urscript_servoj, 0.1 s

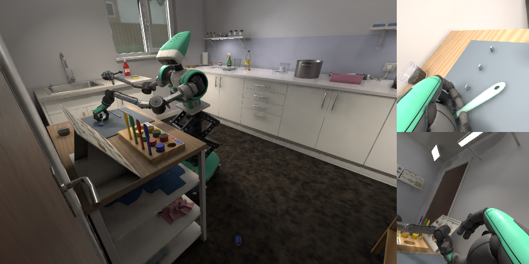R joints 52 51 -2 78 139 -86 -47, 523 -298 1083, 2 85 -52, 30 49 82, 32, tips 15 23 124, 23 70 125, 7 70 125, -10 40 66, -22 39 60. L joints 80 -2 -56 60 32 -74 35, 672 -85 853, -1 -1 -100, -97 26 0, 0, tips 18 -35 106, 19 -56 107, 6 -44 63, -10 -41 57, -22 -40 52. Torso joints 168. Base. Camera 715 1259 1347, -47 -75 -46, -84 54 -3
servoj([0.9059, 0.8925, -0.0340, 1.3560, 2.4190, -1.5027, -0.8116]) # right
rq_move(170) # right
set_thumb([0.015, 0.023, 0.124]) # right
set_index([0.023, 0.070, 0.125]) # right
set_middle([0.007, 0.070, 0.125]) # right
set_ring([-0.010, 0.040, 0.066]) # right
set_little([-0.022, 0.039, 0.060]) # right
servoj([1.4047, -0.0277, -0.9838, 1.0439, 0.5621, -1.2879, 0.6058]) # left
rq_move(255) # left
set_thumb([0.018, -0.035, 0.106]) # left
set_index([0.019, -0.056, 0.107]) # left
set_middle([0.006, -0.044, 0.063]) # left
set_ring([-0.010, -0.041, 0.057]) # left
set_little([-0.022, -0.040, 0.052]) # left
set_torso([0.168])
set_base([0.000, 0.000, 0.0000])

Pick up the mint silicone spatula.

servoj([0.9058, 0.8928, -0.0336, 1.3568, 2.4192, -1.5024, -0.8112]) # right
rq_move(169) # right
set_middle([0.006, 0.071, 0.125]) # right
set_ring([-0.010, 0.040, 0.065]) # right
servoj([1.4112, -0.0257, -0.9790, 1.0529, 0.5652, -1.3018, 0.6052]) # left
set_thumb([0.019, -0.043, 0.103]) # left
set_index([0.020, -0.050, 0.104]) # left
set_middle([0.006, -0.045, 0.063]) # left
set_ring([-0.011, -0.043, 0.056]) # left
set_little([-0.022, -0.041, 0.051]) # left
set_base([0.000, 0.000, 0.0001])
